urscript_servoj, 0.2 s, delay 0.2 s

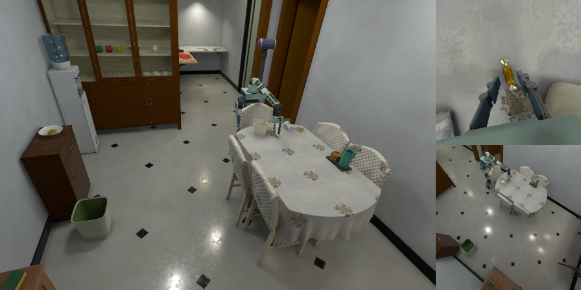R joints 9 84 44 29 -45 64 1, 790 16 819, 20 4 -98, 16 -99 -1, 47. Torso joints 364. Base. Camera 2699 -1174 2031, -80 23 -55, 24 97 6
servoj([0.1652, 1.4587, 0.7705, 0.4986, -0.7899, 1.1175, 0.0213])
rq_move(169)
set_torso([0.364])
set_base([0.000, 0.000, 0.0000])

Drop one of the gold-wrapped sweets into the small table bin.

servoj([0.1370, 1.5152, 0.7573, 0.4346, -0.7899, 1.1014, 0.0057])
rq_move(179)
set_base([0.000, 0.000, 0.0002])
